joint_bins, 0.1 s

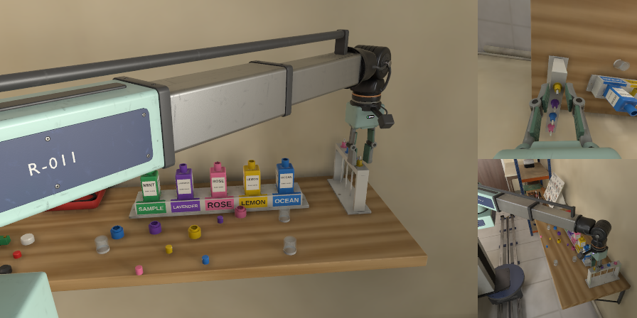R joints 47 88 219 219 0 -89 123, 661 -658 139, 0 0 -100, -17 98 0, 29. Torso joints 702. Camera -198 -315 530, 91 -5 -40, -7 -100 -3

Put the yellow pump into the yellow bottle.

128 128 128 128 128 128 128 76 128
